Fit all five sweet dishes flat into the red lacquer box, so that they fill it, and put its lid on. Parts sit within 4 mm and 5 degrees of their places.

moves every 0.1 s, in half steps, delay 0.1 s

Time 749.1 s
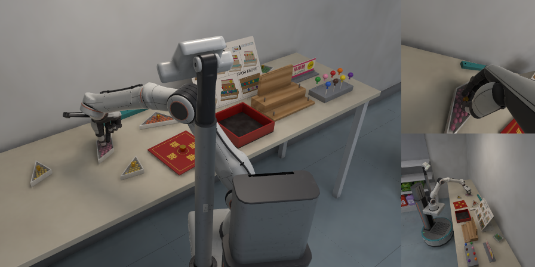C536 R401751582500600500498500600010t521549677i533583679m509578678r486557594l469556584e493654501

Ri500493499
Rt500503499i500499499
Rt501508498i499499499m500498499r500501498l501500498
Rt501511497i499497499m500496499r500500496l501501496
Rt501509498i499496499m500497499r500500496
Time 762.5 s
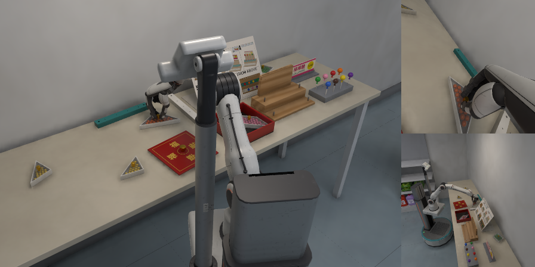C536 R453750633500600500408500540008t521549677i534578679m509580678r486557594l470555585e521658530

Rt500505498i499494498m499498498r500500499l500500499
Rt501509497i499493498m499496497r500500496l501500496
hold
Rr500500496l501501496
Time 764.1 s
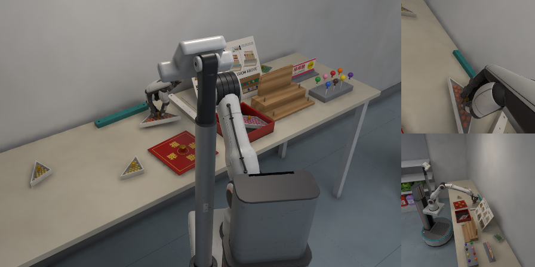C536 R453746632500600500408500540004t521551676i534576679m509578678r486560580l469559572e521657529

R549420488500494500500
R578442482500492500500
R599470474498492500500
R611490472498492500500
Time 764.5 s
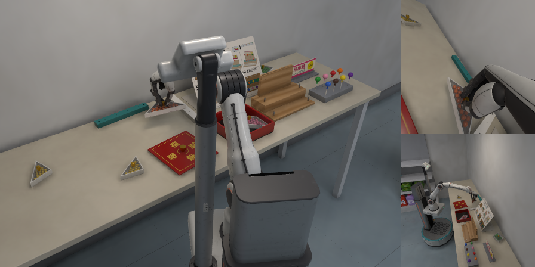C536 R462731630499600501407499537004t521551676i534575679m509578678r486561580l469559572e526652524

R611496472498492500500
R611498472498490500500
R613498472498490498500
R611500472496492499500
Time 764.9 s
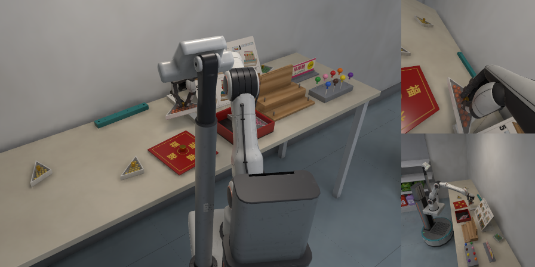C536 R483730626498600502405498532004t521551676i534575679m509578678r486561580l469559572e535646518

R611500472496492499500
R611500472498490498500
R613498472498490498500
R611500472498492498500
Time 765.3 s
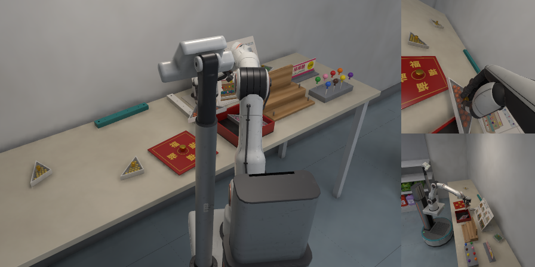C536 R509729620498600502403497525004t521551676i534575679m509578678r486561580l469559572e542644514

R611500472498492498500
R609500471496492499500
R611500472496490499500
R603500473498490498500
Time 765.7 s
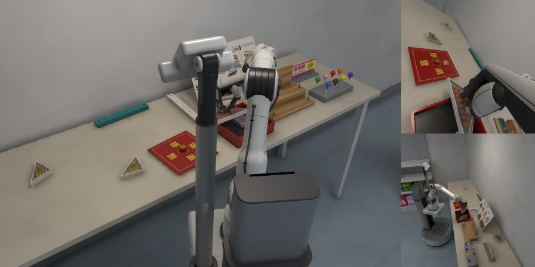C536 R533730614497600502402497519004t521551676i534575679m509578678r486561580l469559572e549644513

R598504476498492498500
R580508479496494499500
R562510484498496498500
R539510488498496498500t502512497i498492497m500496498
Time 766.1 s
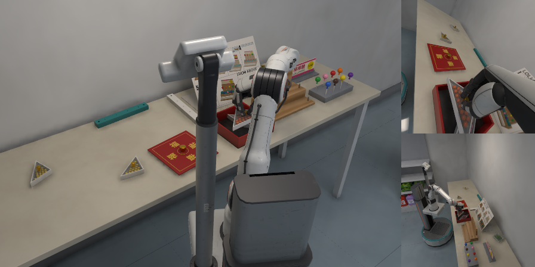C536 R552730610497600502401496513004t521551676i534575679m509578678r486561580l469559572e556645514

R519512493
R508508497
hold
hold
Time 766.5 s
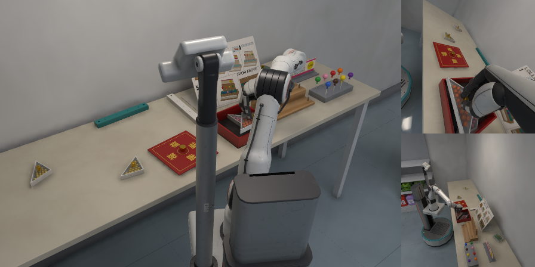C536 R559733608497600500401497511004t521551677i535575679m509578678r486561580l469559572e558647516

hold
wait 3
R497496496
hold
hold
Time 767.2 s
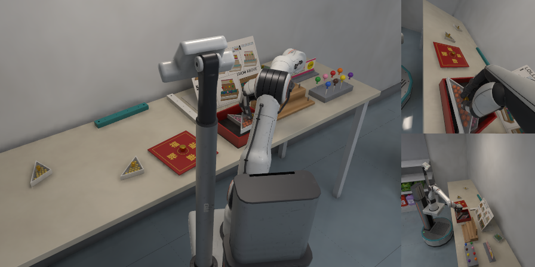C536 R559733608497600500401497511004t521551677i535575679m509578678r486561580l469559572e558647516

hold
hold
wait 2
R499504496500504500500
R497510496500506500500
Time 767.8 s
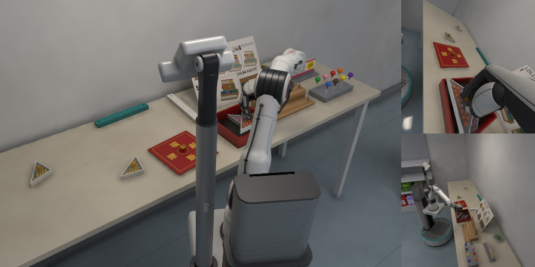C536 R559733608497600500401497512004t521551677i535575679m509578678r486561580l469559572e558646515

R497520496502504498500
R500526498502504498500
R500528498t503512496
R500526498
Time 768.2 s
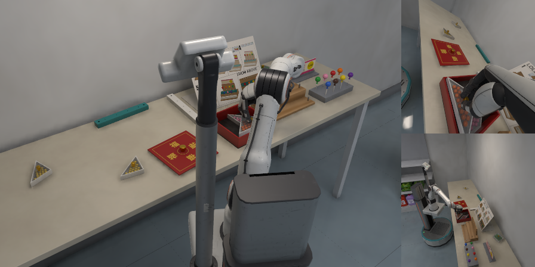C536 R559738608498600500401498515004t521551677i535575679m509578678r486561580l469559572e557646515

R500522498
R499520496
R499518496
R502516498
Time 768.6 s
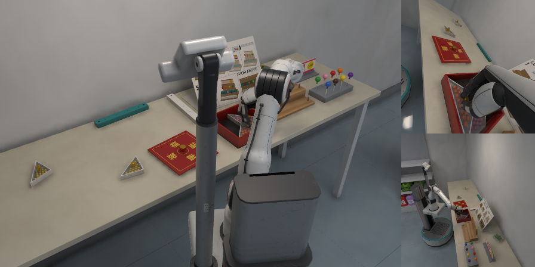C536 R559744608498600500401498515004t521552676i535575679m509578678r486561580l469559572e558647516

R502516498
R501514496
R501512496
R502506498
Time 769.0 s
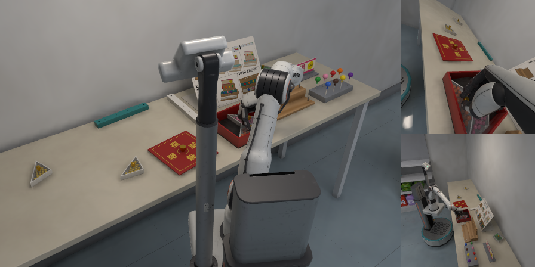C536 R559748608498600500401498515004t521552676i535575679m509578678r486561580l469559572e558648517

R500502498
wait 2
Rt502506498i498496498m500498499
Rt500501500i500501500m500500501
Rt500499500m500501500
R502496498t500499500i500501500m500502500
R500492498t500498500i500502500m500503500
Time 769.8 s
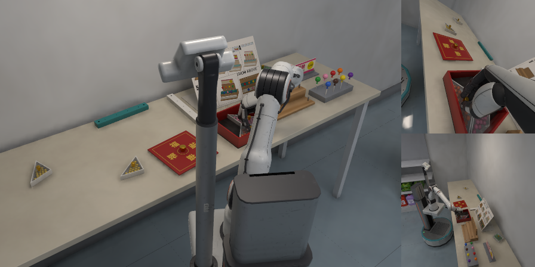C536 R559749608498600501401498515007t521550677i535576679m509579678r486561580l469559572e559648517

R500488498t500498500i500503500m500503500
R500480498t501492500i499508499m500509500r500497504l501498504
R499472496t501488500i500520501m500513500r500496505l500498504
R497458496500496500500t501486500i500519500m500514500r500498509l501497508
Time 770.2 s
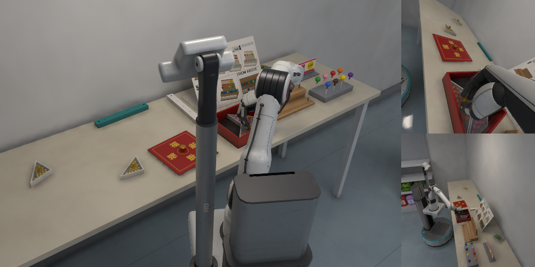C536 R559746608498600501401498515019t521544677i534582678m509587678r486559582l469558574e558647517

R489450492500494500500t500492500i500512500r500499505l500499505
R462450480500488500500t500498500i499503499r500500503l501499503
R432456466500482500500r500500503l501500502
R410472456500478498500r500500503l501500502
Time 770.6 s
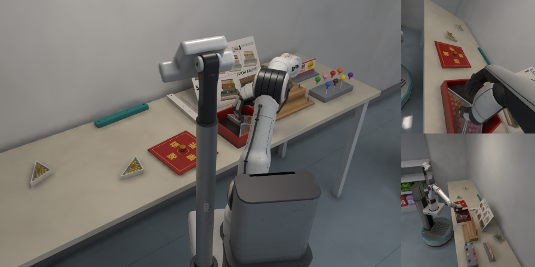C536 R553736605498600501400498508042t521534677i534598678m509598678r486557589l469556580e556645513

R401488449498476498500r500500503l500500502
R398496447498476500500r500500503l500500503
R400500447498478502500
R400500447498478502500
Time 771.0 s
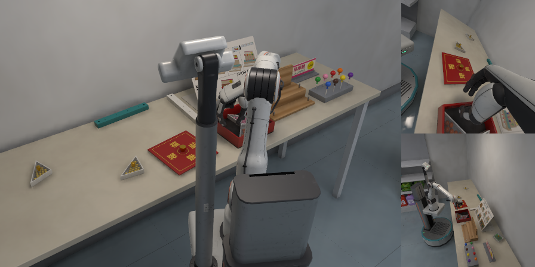C536 R535733596499600501400499493041t522535677i534598678m509598678r486557592l469556583e548640505

R399500449498476502500
R396498448498476502500
R396498448498478502500
R398500447498478502500
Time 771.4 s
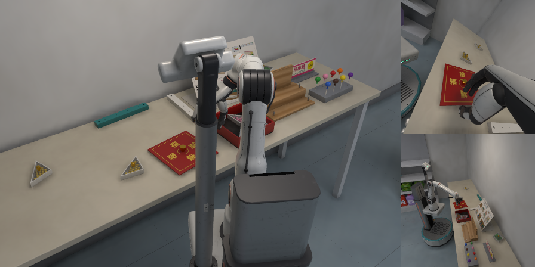C536 R513733584500600501403500476041t522535677i534598678m509598678r486557593l469556584e542638498

R398500447498476502500
R398500447498476502500
R399498449500478502500
R399498449500478502500
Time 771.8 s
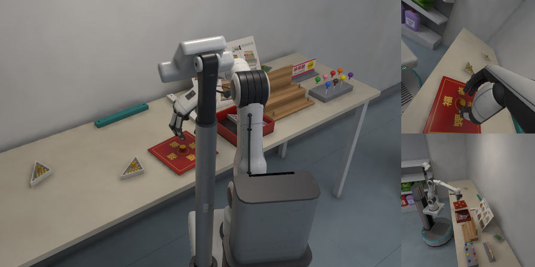C536 R488733572500600500410501457041t522535677i534598678m509598678r486557594l469556584e538637494

R398498447498476502500
R401500449499476504500
R401500449499478504500
R398498447499478504500
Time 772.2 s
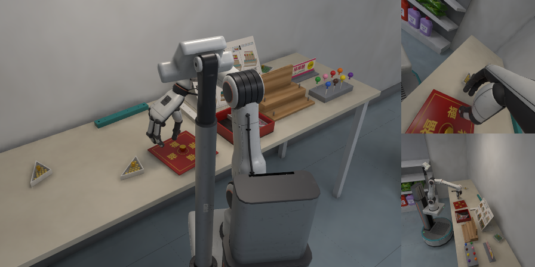C536 R467733561501600501419501442041t522535677i534598678m509598678r486557594l469556584e533637494

R398500447498478502500
R401508451498478502500
R408518454498478502500
R427534463501482504500
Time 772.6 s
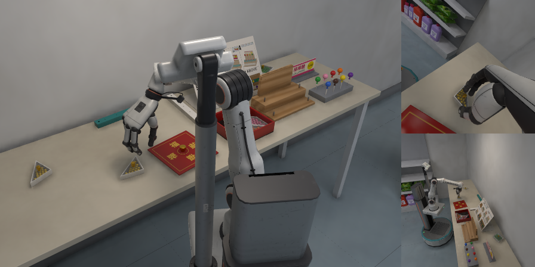C536 R445734550501600500430501429041t522535677i534598678m509598678r486557594l469556584e525639497

R452544475501486504500
R478546487499490504500
R493540495
R502530498
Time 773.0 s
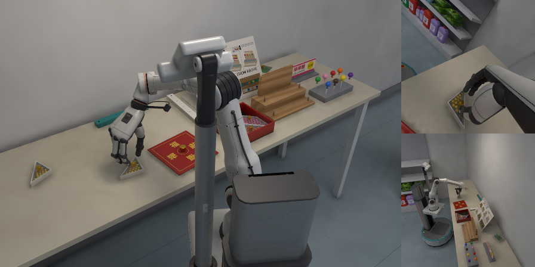C536 R436742545501600500437501423041t522535677i534598678m509598678r486557594l469556584e517642501

R502522500500500502500
hold
R502502500
hold
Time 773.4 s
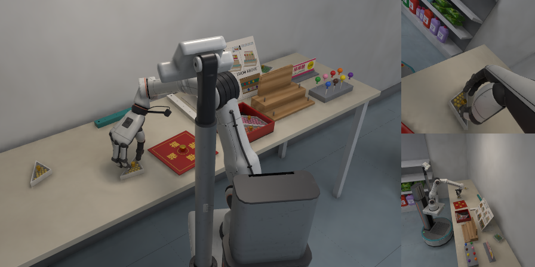C536 R436747545500600500437500422041t522535677i534598678m509598678r486557594l469556584e516643503

hold
hold
hold
hold
R504500499
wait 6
R502502502t500505500i500495500m500494500
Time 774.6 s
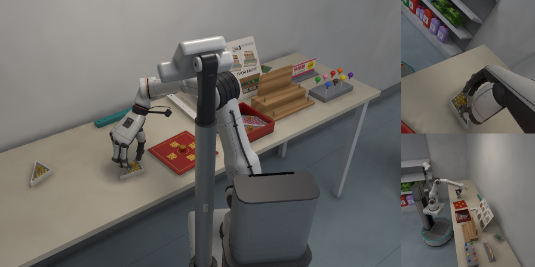C536 R436748545500600500437500422041t522535677i534598678m509598678r486557594l469556584e516643503

R502508502
R502512502t500505500i500495500m500494500
R502510502t500504500i500495500m500494500
R502504502t500504500i500495500m500494500
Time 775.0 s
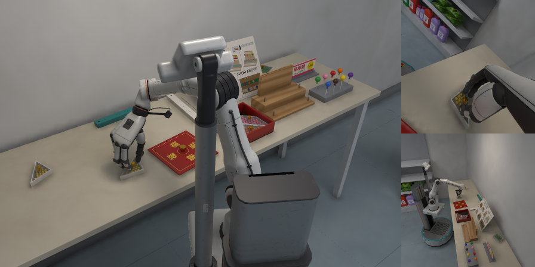C536 R436750546500600500437500422030t522540677i534593678m509591678r486557594l469556584e516644504

Rt500504500i500495500m500494500
Rt500504500i500495500m500494500
Rt499504500i500495500m500494500
Rt499505500i500494500m500494500
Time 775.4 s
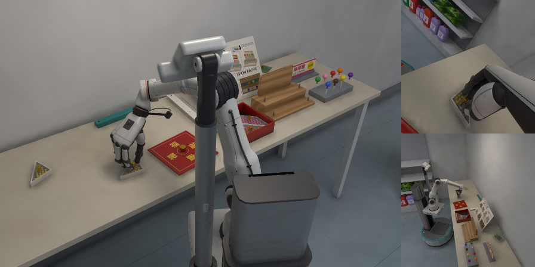C536 R436750546500600500437500422018t522545677i534586678m509583678r486557594l469556584e516644504

Rt500505500i500494500m500494500
Rt500505500i500494500m500494500
Rt500505500i500494500m500499499
Rt500502500i500498500m500498499
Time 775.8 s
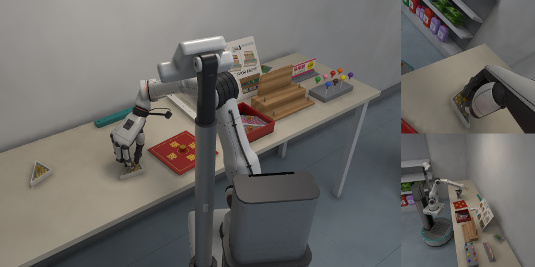C536 R436750546500600500437500422007t521550677i534579679m509577679r486557594l469556584e516644504

Rt501506498i499498499m500496498r500500499l501500499
Rt501509497i499496498m499493498r500500496l501500496
hold
Ri499496498m499495497r500500496l501501496
Rm500496498r500500496l501501496
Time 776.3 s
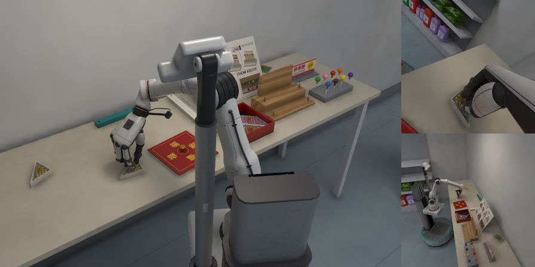C536 R436750546500600500437500422005t521551677i534578678m509576678r486557590l470556581e516644504

Rm500497498r500500496
Rr499501496l500501497
Rr499501496l500501497
hold
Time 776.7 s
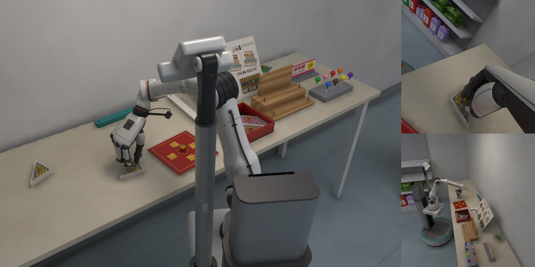C536 R436750546500600500437500422005t522551677i534579678m509576678r486557585l470557577e516644504

Rr500501496l500501497
R502488498
R502476498
R502454500r500502499l500501499
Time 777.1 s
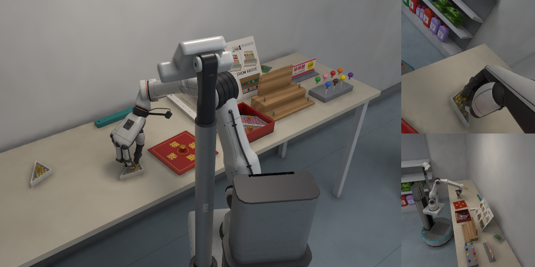C536 R436750546500600500437500422005t522551677i534579678m509576678r486559581l469559573e516644504

R504438499500504500500
R509430503500516500500t500509497i499494498r499502499
R517436507500528500500t500510497m500496498
R530452513500536500500t500511497i498493498m500495498
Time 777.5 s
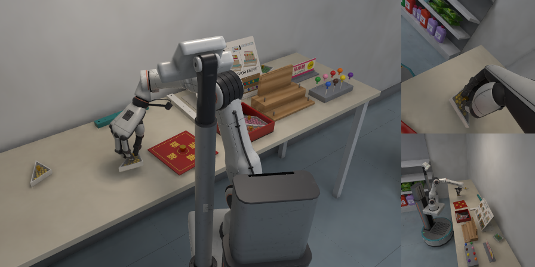C536 R437738546500600500433500426005t522552677i534579678m509576678r486560580l469560572e520641500

R540466520500538500500
R546480523500538500500
R548488525502538500500t500511496
R550492524502538500500
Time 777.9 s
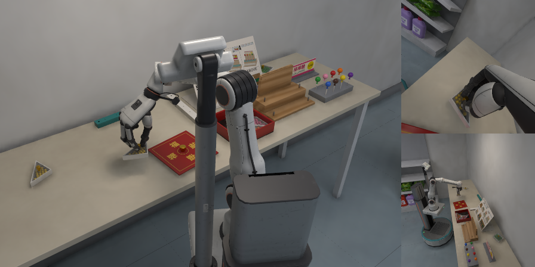C536 R444730550500600500415500447004t521552677i534579678m509576678r485561580l469560572e528637492

R551494526502538500500
R551496526502538500500
R551498526502536500500
R550498524502536500500
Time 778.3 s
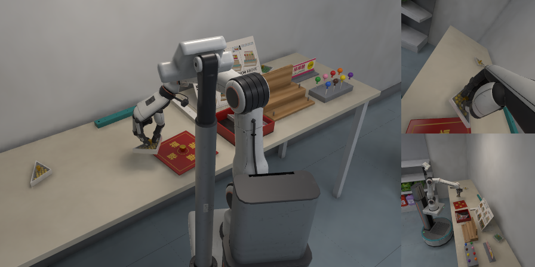C536 R455730556500600500403500474004t521552676i534579678m509576678r485561580l469560572e535635484

R550498524502538498500
R550496524502538498500
R551498526502538500500
R551498526502538500500
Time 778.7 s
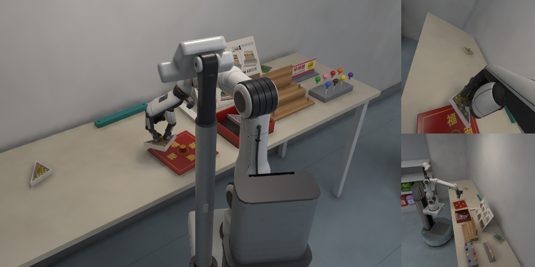C536 R465730562500600500400500503004t521552676i534579678m509576678r485561580l469560572e540635477

R549498527502536500500
R548498525502536498500
R550498524502538498500
R551496526504538499500
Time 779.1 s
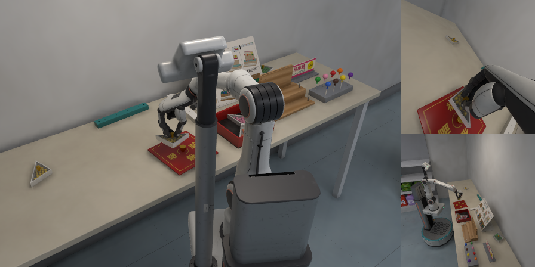C536 R476730568500600500405500531004t521552676i534579678m509576678r485561580l469560572e543635470

R549496527504538499500
R549498527502536498500
R549500527502536498500
R549498527502538498500
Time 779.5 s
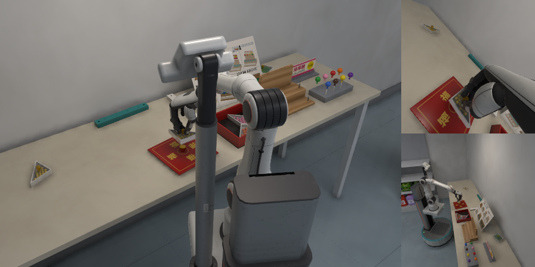C536 R486730574500600501418500557004t521552676i534579678m509576678r485561580l469560572e544635464

R548496525502538498500
R549498527502536498500
R551498526504538497500
R549498527504538497500
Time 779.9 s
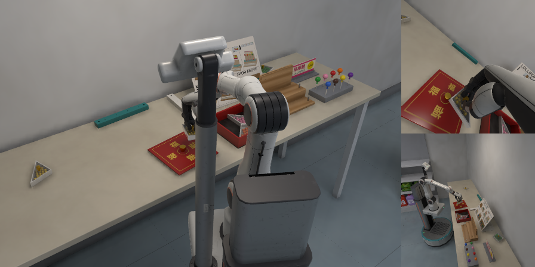C536 R497730580500600501437500578004t521552676i534579678m509576678r485561580l469560572e544636461

R549496527502538498500
R549498527502538498500
R549498527502536498500
R551498526502536498500
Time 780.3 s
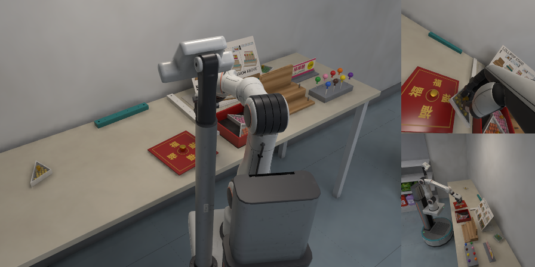C536 R507730586500600501463499593004t521552676i534579678m509576678r485561580l469560572e544636459

R551498526502538498500
R549498527502538498500
R547498529502538498500
R549498529502538498500
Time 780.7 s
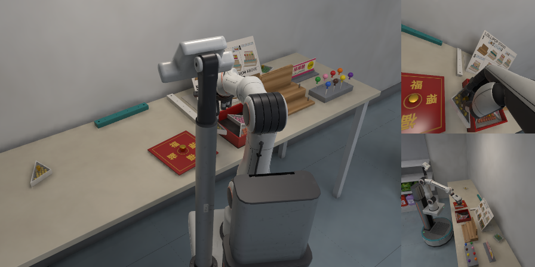C536 R518730592500600501490499600004t521552676i534579678m509576678r485561580l469560572e543636461

R549498529502538498500
R549500527502538498500i498492497m500496498
R549502527501538496500
R547502525501536496500
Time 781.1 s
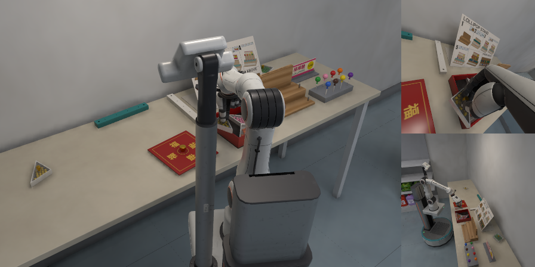C536 R528730598500600502519498598004t521552676i534579678m509576678r485561580l469560572e542635466

R544504523502534498500
R538504520502528498500
R529506516500520498500
R518508511500514498500
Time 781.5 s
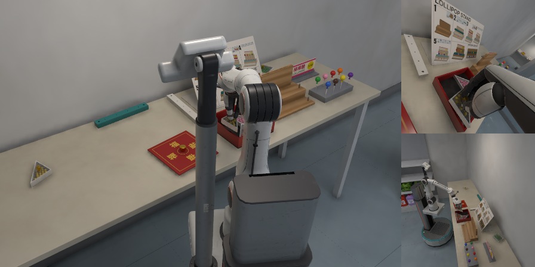C536 R538731603500600503543498590004t521552676i533578678m509576678r485561580l469560572e541635472

R511510506502508498500
R506506501502504498500
hold
R500498498500500498500
